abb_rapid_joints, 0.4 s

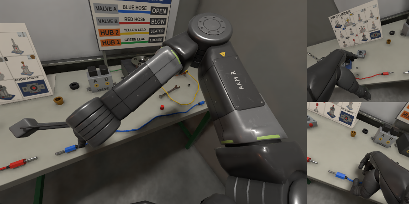R joints 125 22 -109 128 -120 72 -50, 434 13 57, 5 30 -95, 99 -15 0, 17, tips 17 25 106, 17 70 107, 6 44 74, -10 40 66, -21 39 60. L joints 124 81 -72 123 -85 88 -119, 413 302 240, 5 -31 -95, -99 -17 0, 96, tips 15 12 123, 21 -106 124, 4 -106 125, -13 -107 122, -28 -104 102. Torso joints 170. Base. Head -33 36. Camera 157 -46 433, 56 -44 -70, -54 -84 10
T_ROB_R: MoveAbsJ [124.8,22.1,-109.0,128.2,-120.3,72.5,-50.4], vmax, fine, tool0;
T_ROB_R: g_MoveTo 17.0;
T_ROB_R: Set_thumb [16.9,24.6,106.3];
T_ROB_R: Set_index [17.0,69.7,107.5];
T_ROB_R: Set_middle [6.0,43.6,74.2];
T_ROB_R: Set_ring [-9.9,40.3,65.9];
T_ROB_R: Set_little [-21.1,38.9,59.8];
T_ROB_L: MoveAbsJ [124.5,80.6,-71.7,122.8,-84.6,88.2,-119.5], vmax, fine, tool0;
T_ROB_L: g_MoveTo 96.0;
T_ROB_L: Set_thumb [15.1,12.0,123.1];
T_ROB_L: Set_index [21.1,-105.7,124.2];
T_ROB_L: Set_middle [4.0,-106.2,125.3];
T_ROB_L: Set_ring [-12.5,-106.9,121.6];
T_ROB_L: Set_little [-28.1,-104.4,102.2];
Set_torso [170.1];
Set_base [0.0,0.0,0.0];
Set_head [-33.0,35.9];

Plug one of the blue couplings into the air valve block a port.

T_ROB_R: MoveAbsJ [124.4,21.7,-108.6,128.6,-121.0,71.2,-51.4], vmax, fine, tool0;
T_ROB_R: g_MoveTo 17.3;
T_ROB_R: Set_thumb [16.4,24.3,106.3];
T_ROB_R: Set_index [17.0,70.2,107.2];
T_ROB_R: Set_middle [6.5,43.1,74.2];
T_ROB_R: Set_ring [-10.0,40.1,65.2];
T_ROB_R: Set_little [-20.9,38.8,59.8];
Set_base [0.1,-0.1,0.0];
Set_head [-32.9,35.9];
